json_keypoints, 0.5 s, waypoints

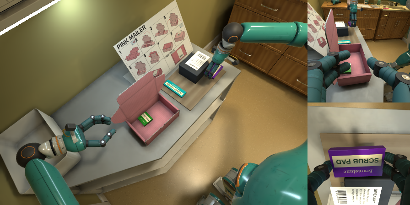R 531 -328 93, 10 1 -100, -12 99 0, 84, tips 0 -53 146, 12 49 147, -12 48 147. L 587 233 241, -20 -91 -36, -98 21 3, 29, tips 0 23 145, 12 -23 146, -12 -22 147. Base. Camera 291 210 792, 40 -25 -88, -68 -73 -10
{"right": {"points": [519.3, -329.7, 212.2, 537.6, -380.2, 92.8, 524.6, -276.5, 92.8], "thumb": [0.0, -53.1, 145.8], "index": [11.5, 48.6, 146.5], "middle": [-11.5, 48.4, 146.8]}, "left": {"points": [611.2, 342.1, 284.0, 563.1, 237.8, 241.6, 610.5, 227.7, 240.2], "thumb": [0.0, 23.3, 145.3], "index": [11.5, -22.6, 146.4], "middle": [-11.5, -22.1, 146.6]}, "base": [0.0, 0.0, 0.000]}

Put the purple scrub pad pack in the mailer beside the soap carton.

{"right": {"points": [524.6, -266.1, 242.3, 541.0, -308.7, 122.7, 530.4, -220.2, 122.9], "thumb": [0.0, -36.4, 145.7], "index": [11.5, 34.4, 146.4], "middle": [-11.5, 34.2, 146.6]}, "left": {"points": [611.6, 341.8, 284.3, 563.7, 237.7, 241.6, 610.5, 227.6, 240.4], "thumb": [0.0, 22.8, 145.5], "index": [11.5, -22.1, 146.3], "middle": [-11.5, -22.4, 146.7]}, "base": [0.0, -0.2, 0.000]}
